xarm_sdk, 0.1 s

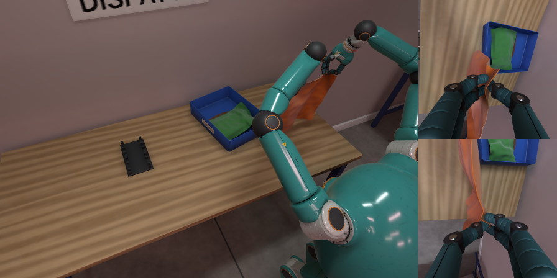R 521 -298 362, 37 -4 -93, 93 2 37, 0, tips 0 -5 145, 12 3 147, -12 2 147. L 517 -20 354, 37 -3 -93, 93 4 37, 0, tips 0 5 147, 12 -6 147, -12 -5 148. Base. Camera -27 711 977, 57 -39 -72, -55 -83 1
right.set_servo_cartesian([521.3, -297.6, 362.3, 158.1, 2.3, 90.1])
right.set_gripper_position(0)
right.move_thumb(0.0, -4.6, 145.1)
right.move_index(11.5, 2.5, 146.6)
right.move_middle(-11.5, 2.3, 147.2)
left.set_servo_cartesian([517.3, -20.5, 353.6, 158.3, 2.4, 91.8])
left.set_gripper_position(0)
left.move_thumb(0.0, 5.0, 146.7)
left.move_index(11.5, -6.1, 147.0)
left.move_middle(-11.5, -5.2, 148.3)
base.move(0.0, 0.0, 0.0)

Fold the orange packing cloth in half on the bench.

right.set_servo_cartesian([521.3, -297.3, 359.3, 158.3, 0.8, 90.1])
right.move_thumb(0.0, 8.0, 138.8)
right.move_index(11.5, -8.2, 141.6)
right.move_middle(-11.5, -8.6, 141.9)
left.set_servo_cartesian([518.2, -19.1, 358.6, 158.5, 0.9, 90.8])
left.move_thumb(0.0, -11.8, 138.1)
left.move_index(11.5, 5.7, 142.0)
left.move_middle(-11.5, 9.5, 141.4)
base.move(0.2, 0.1, 0.0)
